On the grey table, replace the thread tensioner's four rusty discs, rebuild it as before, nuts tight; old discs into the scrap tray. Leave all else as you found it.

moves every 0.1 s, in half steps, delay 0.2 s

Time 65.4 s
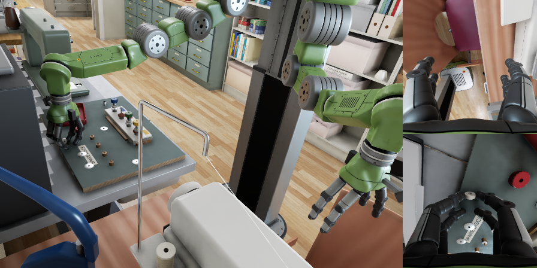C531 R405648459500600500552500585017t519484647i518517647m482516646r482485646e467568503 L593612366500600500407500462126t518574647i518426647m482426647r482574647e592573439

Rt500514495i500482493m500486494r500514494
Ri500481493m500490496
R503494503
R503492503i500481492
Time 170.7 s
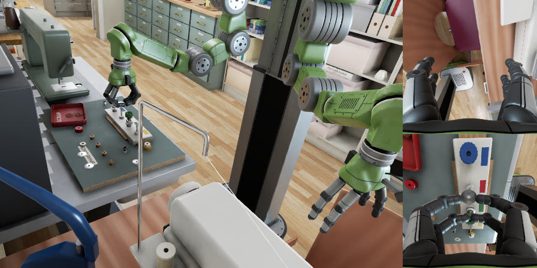C531 R443631502500600500580500561021t519481631i518517631m482508627r482491627e508591535 L593612366500600500407500462126t518574647i518426647m482426647r482574647e592574438

Ri500492496e500500500
Rt500505497m500502501r500498501
hold
Ri500493496r500498501
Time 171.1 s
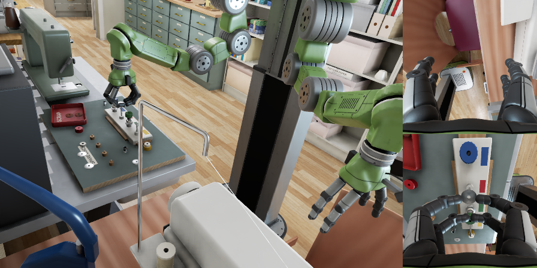C531 R443631502500600500580500561021t519481631i518517631m482509628r482490628e509590536 L593612366500600500407500462126t518574647i518426647m482426647r482574647e592574438

R501504503m500501501
R503508503
R503508503t500506497i501491496m500499500r500501499
R501508503r500502499
R499508502m500498499
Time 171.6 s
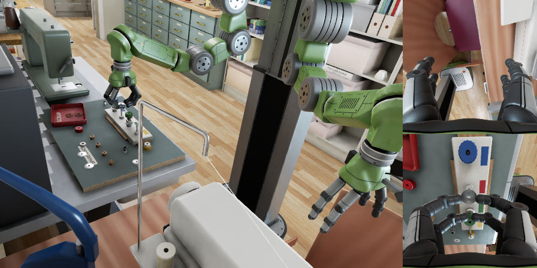C531 R443632502500600500580500561021t519481631i518517631m482510628r482489628e509590536 L593612366500600500407500462126t518574647i518426647m482426647r482574647e592574438

R499510502
R501510503i501491496m500500499
R501510503t500505497i501492496m500501500r500499500
R501510503i501493497m500502501r500498501
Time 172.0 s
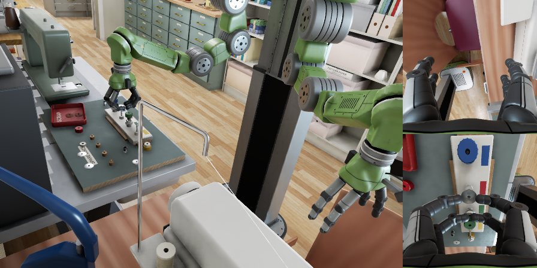C531 R443635502500600500580500561021t519481631i518517631m482508627r482491628e509592536 L593612366500600500407500462126t518574647i518426647m482426647r482574647e592574438

R501508503i501493497
R499508502i501492496r500499500
R499510502t500506497i501491495m500499499r500501499
R501510503i501491495
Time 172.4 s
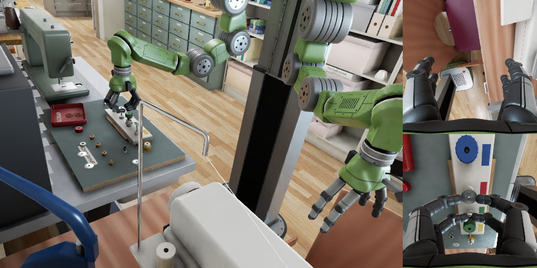C531 R443637502500600500580500561021t519481631i518517631m482510628r482489628e509593536 L593612366500600500407500462126t518574647i518426647m482426647r482574647e592574438

R501510503i501490495m500498499r500502499
R501512503t500507496i501489494m500498499r500502499
R499512502i501488494m500498499r500503499
R501510503i501489494
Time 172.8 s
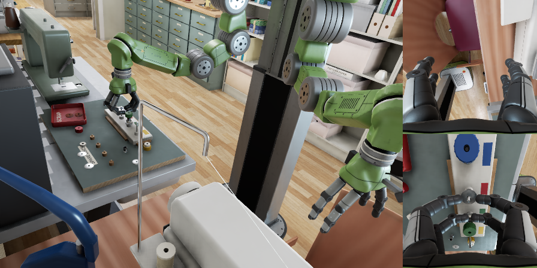C531 R443639502500600500580500561021t519481631i518517631m482509627r482491627e510594536 L593612366500600500407500462126t518574647i518426647m482426647r482574647e592574438

R501510503i501489495r500501500
R501510503t500507497i501490496m500501501r500499501
R499508502t500506497i501491496r500498501
R499510502t499505497i501492496m500502501r500497501
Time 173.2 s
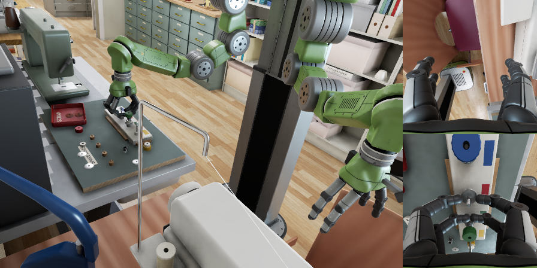C531 R443642502500600500580500561021t519481631i518517631m482508627r482492627e510595536 L593612366500600500407500462126t518574647i518426647m482426647r482574647e592574438

R501510503t499504498i502493497m500503502r500497502
R501506503i502494497r500497501
Ri502494497m500502501
Ri502493497
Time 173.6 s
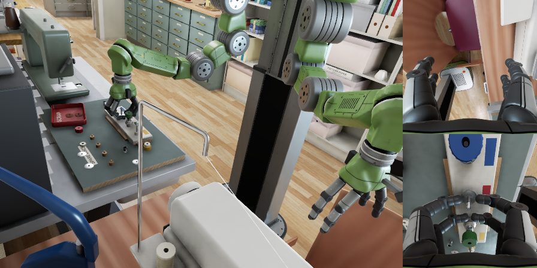C531 R443644502500600500580500561021t518481631i518517631m482510628r482490628e510596536 L593612366500600500407500462126t518574647i518426647m482426647r482574647e592574438

Rt501505497i502492496m500499499r500502499
Rt501507497i502490495m500497498r500504499
Rt500508496i501489494m500496497r500504498
Rt500506497i501491496m500497499
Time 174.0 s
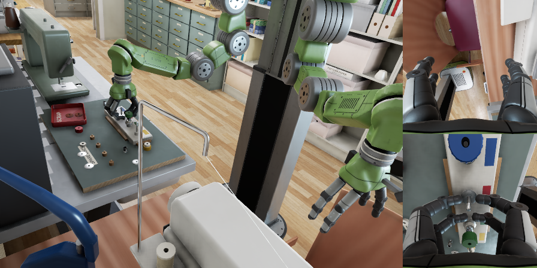C531 R443644502500600500580500561021t518481631i518517631m482511628r482489628e510596536 L593612366500600500407500462126t518574647i518426647m482426647r482574647e592574438

Rt500502499i500497499m500501501r500499500
Rt500499500i500501500m500503502r500497501
Rt500498500m500504501r500496501
Rt500497500i500503500m500504501r500496501
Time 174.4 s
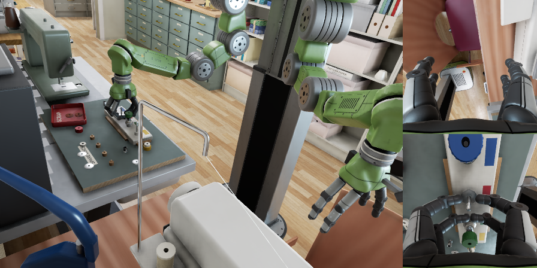C531 R443644502500600500580500561021t519481631i518517631m482508627r482491627e510596536 L593612366500600500407500462126t518574647i518426647m482426647r482574647e592574438

Rt500496500i500505500m500509501r500491502
Rt500496499i500506499m500511501r500489502
Rt500498499m500510501
Rm500506501r500494501
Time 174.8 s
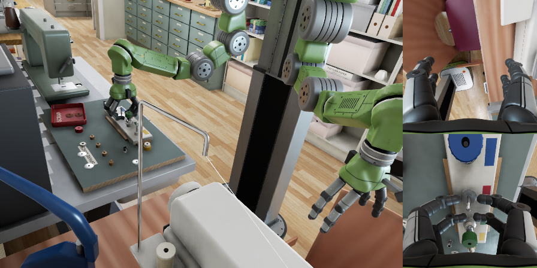C531 R443644502500600500580500561030t519476631i518522631m482517629r482482629e510596536 L593612366500600500407500462126t518574647i518426647m482426647r482574647e592574438

Rm500503501r500497501
hold
Rt500501500
hold
R500496500
R500490500
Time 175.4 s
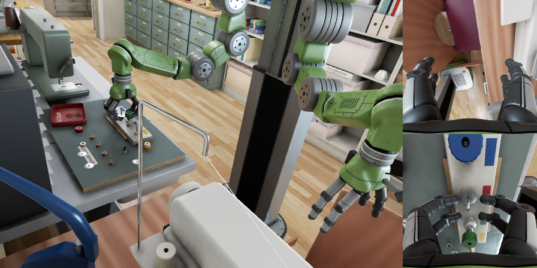C531 R443644502500600500580500561032t519476630i518524630m482523630r482477630e510596536 L593612366500600500407500462126t518574647i518426647m482426647r482574647e592574438

R501482503
R501476503
R501472503
R501470503
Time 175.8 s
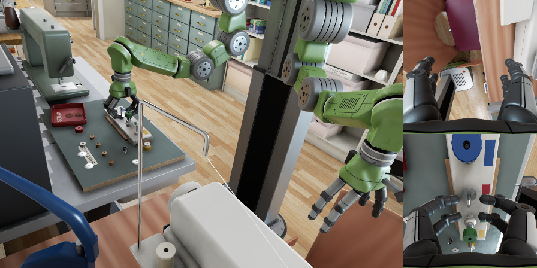C531 R443641502500600500580500561032t519476630i518524630m482523630r482477630e510596536 L593612366500600500407500462126t518574647i518426647m482426647r482574647e592574438

R501468503
R501468498
R495468484
R488470465500502500500
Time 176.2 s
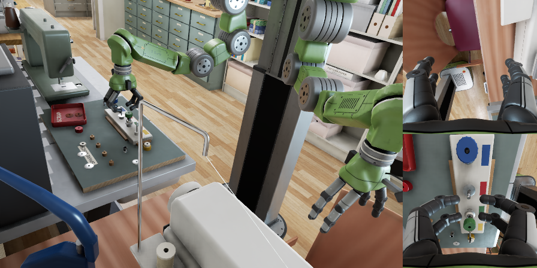C531 R443635502500600500580500561032t519476630i518524630m482523630r482477630e509592536 L593612366500600500407500462126t518574647i518426647m482426647r482574647e592574438

R477476442500506500500
R472486424498508499500
R469494414497508501500
R468502410499508502500
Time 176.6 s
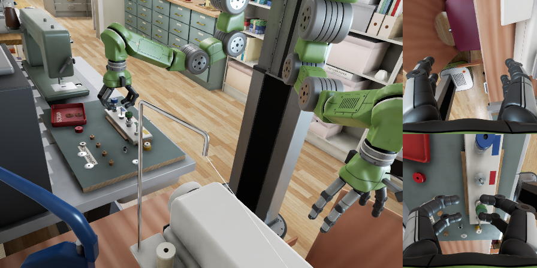C531 R439629492500600500581500558032t519476630i518524630m482523630r482477630e504588531 L593612366500600500407500462126t518574647i518426647m482426647r482574647e592574438

R468508410499508502500
R470512410497508501500
R469520412497508501500
R469526414497508501500
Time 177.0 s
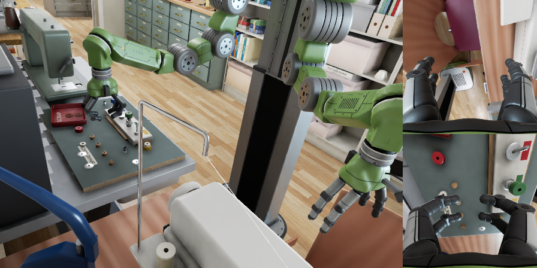C531 R432631469500600501585499553032t519476630i518524630m482523630r482477630e491585516 L593612365500600500407500462126t518574647i518426647m482426647r482574647e592574439

R473530422497510501500
R475534433497510501500
R479534447497508503500
R486532460497508503500
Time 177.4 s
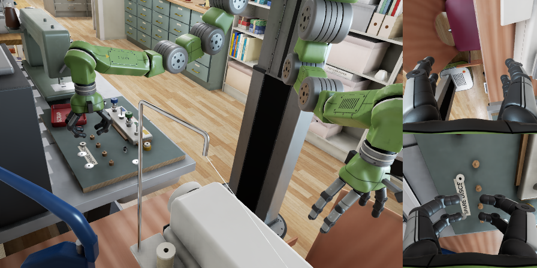C531 R426636454501600501588498547032t519476630i518524630m482523630r482477630e484580506 L593612365500600500407500462126t518574647i518426647m482426647r482574647e592574439

R490526474
R494518486497504501500
R497508495
hold
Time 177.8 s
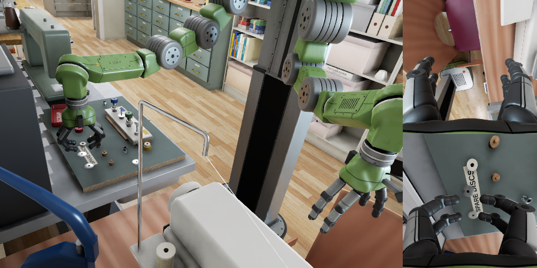C531 R423643445500600501590499543032t519476630i518524630m482523630r482477630e479574498 L593612365500600500407500462126t518574647i518426647m482426647r482574647e592574439

hold
hold
hold
R501504503
R501512503
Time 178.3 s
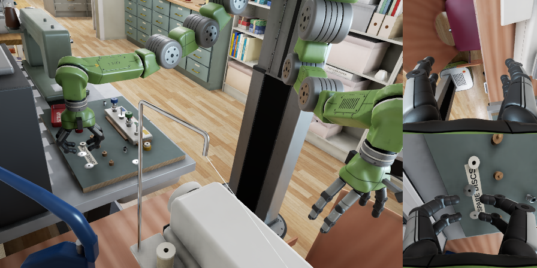C531 R423643444500600500590500543032t519476630i518524630m482523630r482477630e479574498 L593612366500600500407500462126t518574647i518426647m482426647r482574647e592574439

R501522503
R501526503
R501528504
R501524504
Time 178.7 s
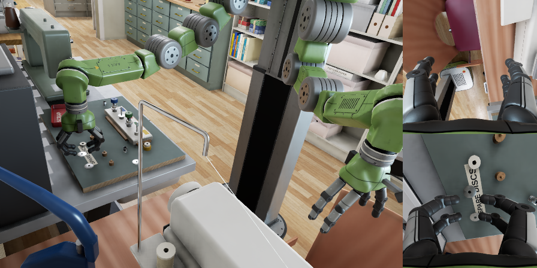C531 R423646444500600500590500543032t519476630i518524630m482523630r482477630e478574497 L593612365500600500407500462126t518574647i518426647m482426647r482574647e592574439

R501516503
R501510503
hold
hold
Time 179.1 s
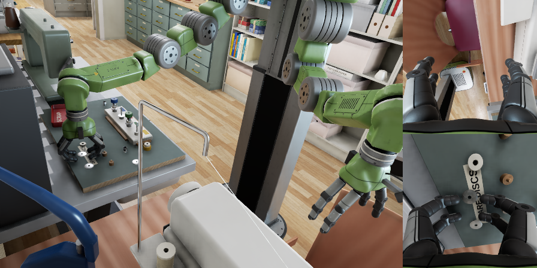C531 R423652445500600500590500543032t519476630i518524630m482523630r482477630e478573497 L593612365500600500407500462126t518574647i518426647m482426647r482574647e592574439

hold
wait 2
R503498505
hold
hold
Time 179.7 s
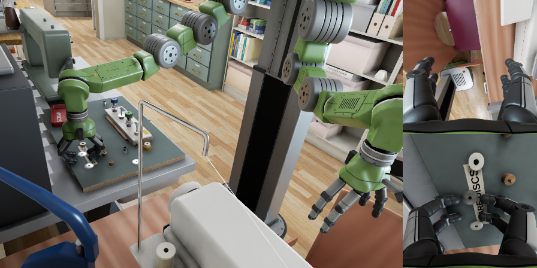C531 R423653444500600500590500543032t519476630i518524630m482523630r482477630e477573497 L593612365500600500407500462126t518574647i518426647m482426647r482574647e592574439

hold
Rt500505500i500495500m500495500r500505500
hold
Ri500495500r500505500
Rt500502500i500495500m500495500r500505500
Rt500497500i500499500m500500501r500501500
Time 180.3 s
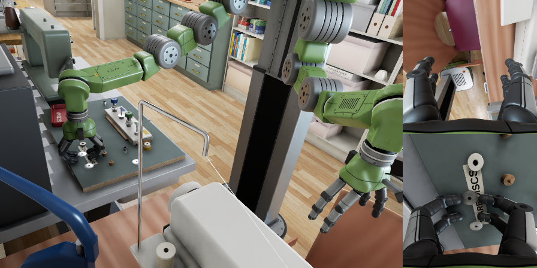C531 R423653445500600500590500543025t519480630i518521630m482520630r482480630e478574497 L593612365500600500407500462126t518574647i518426647m482426647r482574647e592574439

Rt500500499i500497499m500497499r500503499
Ri500496498m500497498r500503498
Rt500505498i500493497m500494497r500506497
Ri500494498
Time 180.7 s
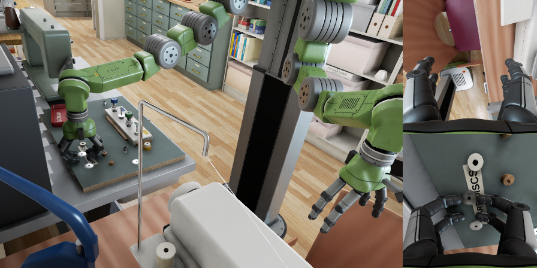C531 R423653445500600500590500543023t519480630i518518630m482517631r482483630e478574497 L593612365500600500407500462126t518574647i518426647m482426647r482574647e592574439

Rt500505498i500493497m500496499r500504499
Rt500506498i500491497m500496499r500503499
R501494503t500507497i500490496m500496499r500504499
R501488503t500508497i500489496m500496499r500504499
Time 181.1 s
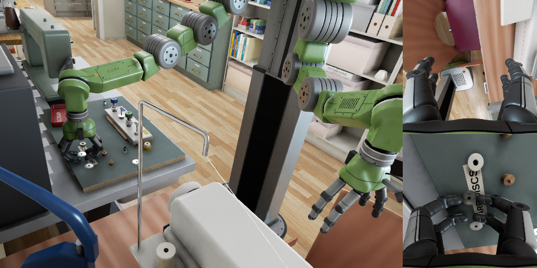C531 R423652445500600500590500543022t519480630i518518630m482512628r482489628e478574497 L593612365500600500407500462126t518574647i518426647m482426647r482574647e592574439

R501482503t500509496i500488495m500496499r500504499
R504470508
R506454514500498500500
R510442528500496500500t500506497i500490495m500501501r500499501
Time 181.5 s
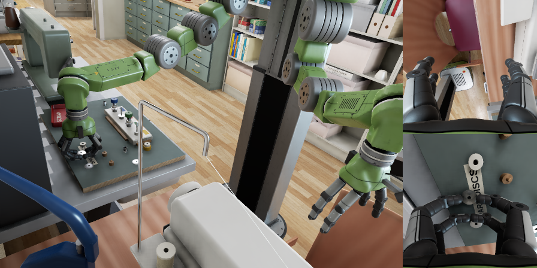C531 R423650444500600500590500543021t519481631i518518631m482507627r482493627e478574497 L593612365500600500407500462126t518574647i518426647m482426647r482574647e592574439

R519436550500494500500t500505497i500491496m500503501r500497501
R525442573500492500500t500504498i500493497m500504502r500496502
R529454587501492498500i500494497m500504502r500496502
R531466592501492498500t500503498
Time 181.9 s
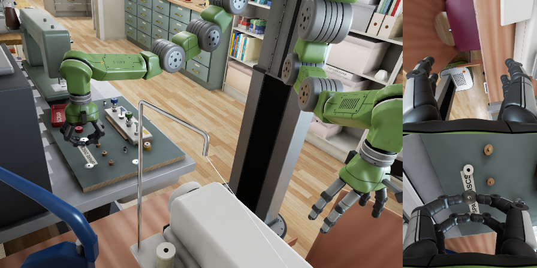C531 R425639450499600500589501545021t519481631i518518632m482508628r482492627e482580503 L593612365500600500407500462126t518574647i518426647m482426647r482574647e592574439

R532478596503492499500
R534486597503490499500t500504498i500493497m500500499r500501500
R533492599503490497500t500506497i500490495m500497498r500503498
R534496597503492497500t500507497i500489495m500496498r500504498
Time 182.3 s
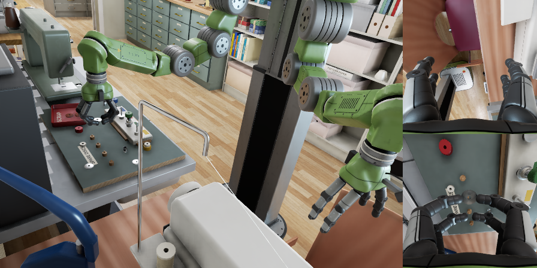C531 R431631470499600499586502551021t519481631i518518631m482511629r482488629e491587516 L593612366500600500407500462126t518574647i518426647m482426647r482574647e592574439

R531502592503492499500t500508496i500488494m500495498r500504498
R528506583503492499500m500497499
R522506568503492499500t499507496i500490495m500499500r500501500
R518506550501492498500t499506497i500491496m500502501r500499501
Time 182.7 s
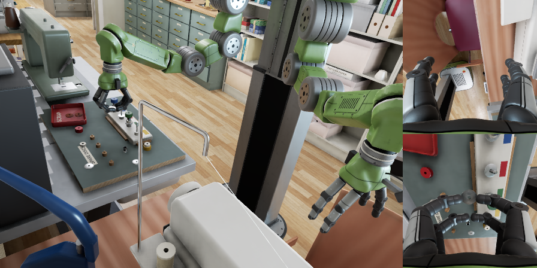C531 R439629490499600499583501556021t519481631i518518631m482508627r482492627e502590529 L593612366500600500407500462126t518574647i518426647m482426647r482574647e592574438

R512506535t500505497i500493496m500503501r500497501
R508506521503498499500i500494497m500504501r500496501
R503502509t500504498m500504502r500496502
Rm500502501r500498501
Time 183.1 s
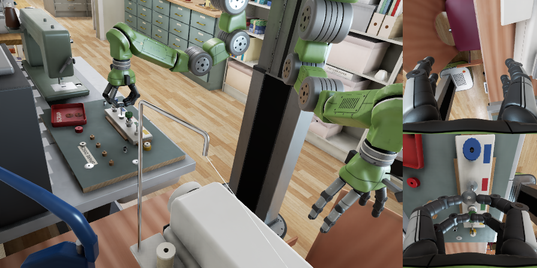C531 R443631502500600499580501560021t518481631i518518631m482509628r482491628e508591536 L593612366500600500407500462126t518574647i518426647m482426647r482574647e592574438

Rt500505497i500491496m500498499r500502499
Rt500507497i500489495m500496498r500504498
Rt500507496i500488494m500495497r500505497
hold
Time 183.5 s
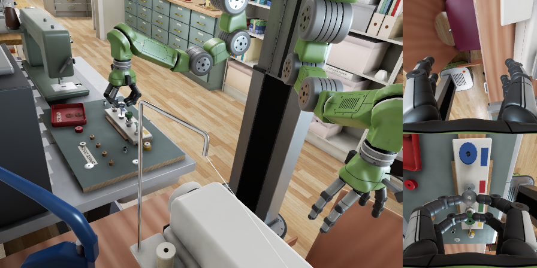C531 R443631502500600500580500561021t518481631i518518631m482511629r482489629e508591536 L593612366500600500407500462126t518574647i518426647m482426647r482574647e592574438

R500500500t500507496i500490495m500499500r500501500
Rt500506497i500491496m500501501r500499501
Ri500492496m500502501r500498501
Rt500505498i500493497m500503502r500497502
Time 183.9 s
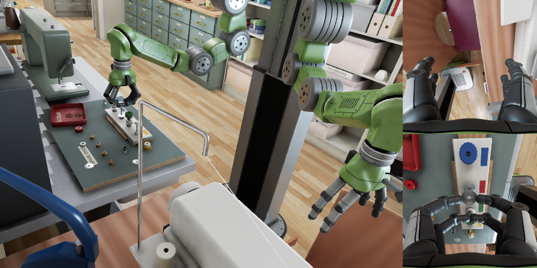C531 R443631502500600500580500561021t518481631i518518631m482507627r482493627e508591535 L593612366500600500407500462126t518574647i518426647m482426647r482574647e592574438

Rt500504498m500503502r500497502
R501500503i500495498m500503502r500497502
R501504503t500503498m500503501r500497501
R501506503
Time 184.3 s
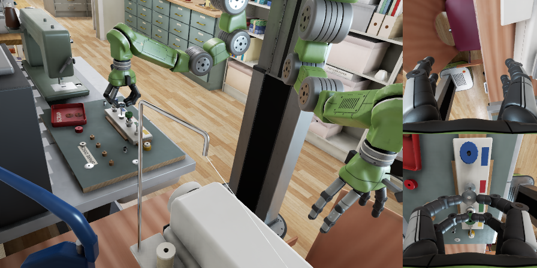C531 R443631502500600500580500561021t518481632i518518631m482510629r482490629e508591535 L593612366500600500407500462126t518574647i518426647m482426647r482574647e592574438

R501508503t500504498i500494498m500500499r500500499
R501510503t500506497i500491496m500496498r500504498
R501510503t500508496i500488494m500494497r500506497
R501510503m500494497r500506497
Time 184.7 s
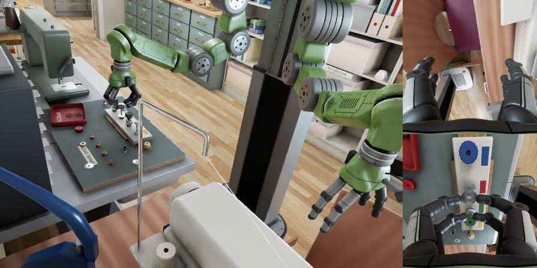C531 R443632502500600500580500561021t518481631i518518632m482512629r482488629e509592536 L593612366500600500407500462126t518574647i518426647m482426647r482574647e592574438

R501510503
R501510503t501507496i500489494m500500501r500501500
R499510502t501506497i500491495m500502501r500498501
R501510503t500505497i499492496m500503502r500497502
